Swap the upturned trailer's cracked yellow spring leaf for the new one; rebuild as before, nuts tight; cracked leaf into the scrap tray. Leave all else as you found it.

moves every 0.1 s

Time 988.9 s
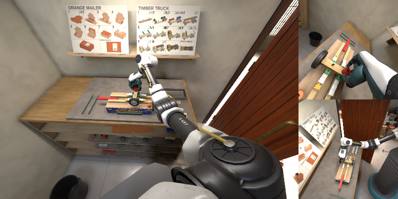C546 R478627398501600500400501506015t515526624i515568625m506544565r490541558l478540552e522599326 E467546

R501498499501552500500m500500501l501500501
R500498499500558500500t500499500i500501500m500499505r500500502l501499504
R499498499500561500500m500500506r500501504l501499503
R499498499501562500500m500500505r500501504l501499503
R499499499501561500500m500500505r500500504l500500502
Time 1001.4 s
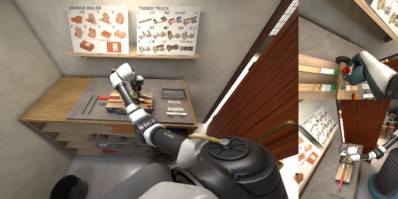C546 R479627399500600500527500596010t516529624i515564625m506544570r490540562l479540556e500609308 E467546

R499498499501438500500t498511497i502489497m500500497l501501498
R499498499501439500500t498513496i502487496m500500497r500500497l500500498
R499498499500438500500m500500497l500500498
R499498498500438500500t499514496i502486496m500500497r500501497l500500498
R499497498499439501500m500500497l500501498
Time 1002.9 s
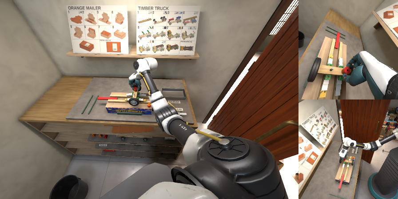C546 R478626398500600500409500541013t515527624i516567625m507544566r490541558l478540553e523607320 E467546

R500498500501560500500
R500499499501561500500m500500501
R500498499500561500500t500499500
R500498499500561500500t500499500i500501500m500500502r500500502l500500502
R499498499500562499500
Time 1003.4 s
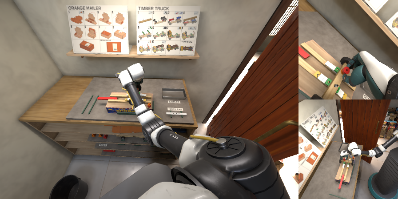C546 R479626399499600500499500600015t515526624i515568625m507544568r490540561l479540556e509613308 E467546

R499498498500562499500t500499500m500500502r500500502
R499498498500561499500m500500502r500500502l500500502
R500498498500557499500t500504500i500496500m499500505r500500504l500499503
R500498498500551499500
R500498498500545499500i500496500m500500503
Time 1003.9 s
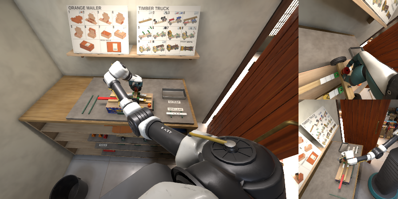C546 R479627399499600500576500565012t515527624i515566625m506543573r490540565l478539559e494599312 E467546

R500497498500523499500t501500500i500499500
R500497499500491500500t502506499i501494499m500500499r500500499l501501499
R501498499500467500500t502510497i502490497m500500497r500500497l501501497
R501498498500454500500t501508498i501493498
R500498498500446500500t500509498i501493498m500500497r500500497l501500497
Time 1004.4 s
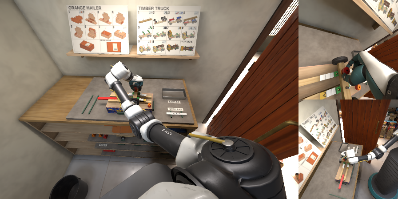C546 R479627399500600500558500581010t516529624i516564625m506543571r490540563l479540556e496603310 E467546

R500498499500441500500t499510498i501492498m500500497r500500497
R500497499501439500500t499510497i502490497m500500497r500500497l500500498
R499497499501439500500t499512496i502488496m500500497r500500497l500500498
R499497499500438500500i502487495m500500497r500500497l500500498
R499497499500438500500i501487496m500500497l500501498
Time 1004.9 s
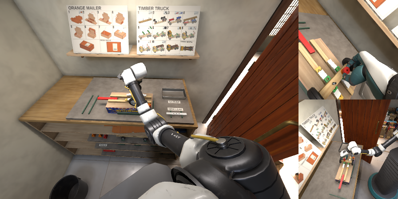C546 R478627399501600500460501592009t516530624i516564625m507543566r491540559l479540553e511614309 E467546

R499497498500438501500t499513497i502486496m500500497r499501498
R499496498500439501500m500501498l500501499
R499496498499438501500
R499496498499444501500t499513496i502485495m500501499r500501499l500501499
R499496497499452501500
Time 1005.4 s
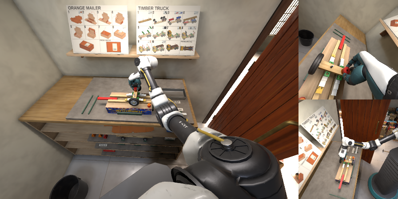C546 R478626399501600501403501524009t515530624i516564625m507545563r490541557l478541552e522603323 E467546

R500496497499458501500
R500496497500470501500r500502499
R500496497500485501500
hold
hold
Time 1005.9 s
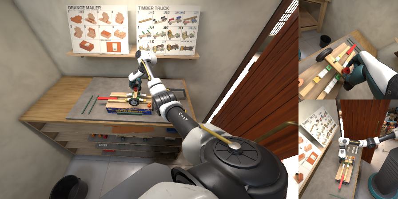C546 R478626398500600500402500482009t514530624i516564625m507545563r490543556l478542551e519591330 E467546

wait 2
R499498498t501509498i501490498
R500499498500504500500t500502500i500498500
R500498498500517500500t500499500i500502500
R500499498500532499500t500497500i500504500
R500499498500543500500
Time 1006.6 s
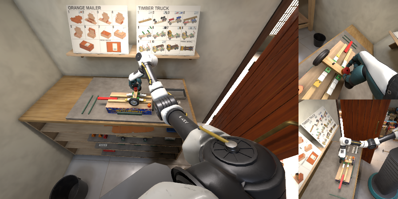C546 R478626398500600500400500504013t514527624i516566625m507545563r490543556l478542551e522598326 E467546

R500499498500551500500
R500499499500557500500t500499500m500500502r500499501l500499501
R499498499500560500500t501499500m500499506r500499502
R499498499501561500500i500501500m500500506r500498506l501498505
R499498499501561500500m500500506r500499504l501499504
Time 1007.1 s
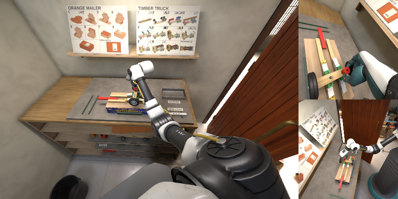C546 R478626399500600500436500577015t515525624i516568625m507544567r490542558l478541552e517613313 E467546

R500499499500561499500t500499500i499501500m500500505l501498503
R500499499500561499500m500499504r500498503l500499503
R500499498500561499500m500500502r500498503
R500499498500561499500m500500501r500499503
R500498498500559499500t500505500i500495500m500500501r500501503l500501502
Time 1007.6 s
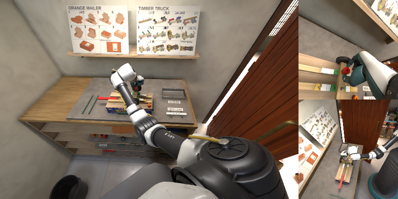C546 R479627399499600500534500594017t515525624i515569625m507544573r490539564l478539558e499608308 E467546

R500497498499552499500
R500497498499546499500i500494500
R500497498500531499500i500497499
R500497499500501499500t502509498i501492498m500500498r500500498l501500499
R500498499500474500500t503514496i502488496m500500497r500500497l501500497
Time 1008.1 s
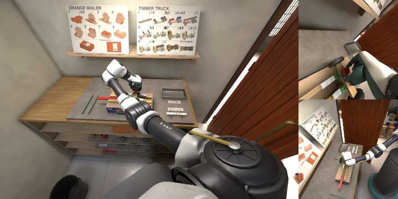C546 R479626398500600500588500548012t513527625i515564625m507543574r490540566l478539559e493594315 E467546

R500498499500457500500t502509498i501494498m500500497
R500498498500448500500t501506499i501496499m500500497r500500497l500500497
R499498499500442500500i501495499m500500497r500500497
R500498499501439500500t500507498i501493498m500500497r500500497l500500498
R499497499501439500500t500509497i501491497m500500497r500500497l501501498
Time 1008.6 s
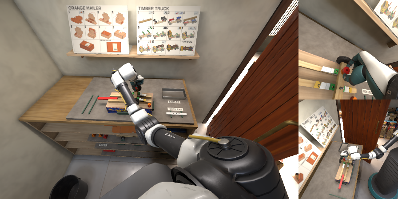C546 R479626399500600500517500599010t514529624i515564625m507544568r490540561l479540555e503611308 E467546

R499497498501439500500t501510497i501489497m500500497l501501498
R499498498500439500500t502512497i502488497m500500497r500501497l500501498
R499498498500439500500t502513497i502487496m500500497l500500498
R499498497499438500500i503485495m500501498l500501498
R498497497499439500500i502485495m500501498r499501499l500501499
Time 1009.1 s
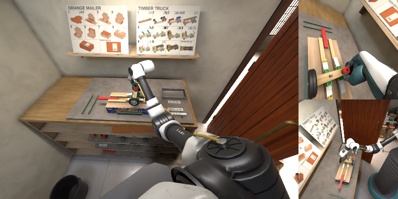C546 R478626399501600501430500572009t514530624i515564625m507544564r491541557l479541552e520611316 E467546

R499497497499443501500t502513496
R499497497499450501500
R500497497500456501500i502487496r500502499
R499497497500465500500
R500497497500481500500
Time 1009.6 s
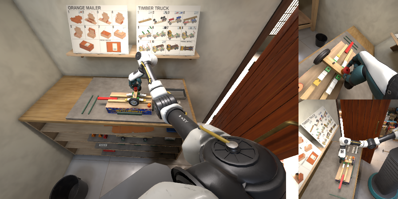C546 R478626398500600500401500488010t513529624i515564625m507545563r490543556l478542551e520592329 E467546

Rt503511497i502489497
R500498497500499500500t502506499i501494499l500500499
Rt502505499i501495499
Rm500500501l500500501
Rr500500501
